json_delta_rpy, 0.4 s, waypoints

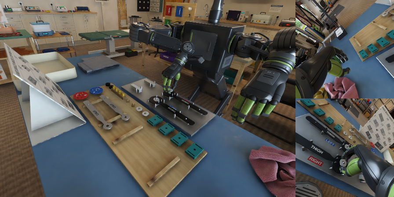R 350 26 55, 3 0 -100, 100 1 3, 23, tips 15 27 124, 24 66 125, 6 66 125, -10 42 58, -22 41 53. L 478 392 181, 0 1 -100, -100 -1 0, 24, tips 15 -27 125, 24 -67 125, 6 -67 125, -10 -40 66, -21 -39 60. Base. Camera 905 456 440, -57 -62 -55, -76 65 4

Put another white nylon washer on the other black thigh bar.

{"right": {"position": {"x": 0.5, "y": -1.0, "z": -8.4}, "grip": 0.09, "thumb": {"thumb_x": 0.4, "thumb_y": 5.8, "thumb_z": -1.1}, "index": {"index_x": -0.5, "index_y": -3.5, "index_z": -0.8}, "middle": {"middle_x": -0.1, "middle_y": -2.7, "middle_z": -1.4}, "ring": {"ring_x": -0.1, "ring_y": 0.1, "ring_z": -0.3}, "little": {"little_x": 0.4, "little_y": -0.2, "little_z": 0.3}}, "left": {"position": {"x": 0.1, "y": 0.0, "z": 0.0}, "thumb": {"thumb_x": 0.1, "thumb_y": 0.7, "thumb_z": -0.3}, "index": {"index_x": 0.2, "index_y": 0.2, "index_z": -0.8}, "middle": {"middle_x": 0.0, "middle_y": -0.3, "middle_z": -0.4}, "ring": {"ring_x": -0.1, "ring_y": 0.7, "ring_z": -0.2}, "little": {"little_x": 0.6, "little_y": 0.0, "little_z": -0.4}}}
